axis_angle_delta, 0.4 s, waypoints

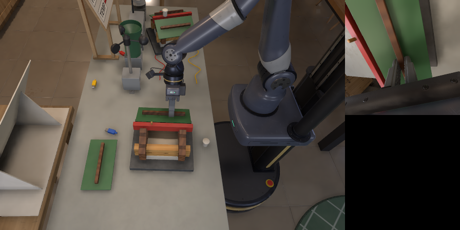R 438 97 139, 1 43 -90, -4 -90 -43, 11. Base. Camera 485 591 839, -6 -57 -82, -100 3 5

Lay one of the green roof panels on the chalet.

position: -0.1 0.2 -0.4; rotation: 0.15 -0.98 -0.12 0.1; gripper: 0.0
base: 0.0 0.0 0.0
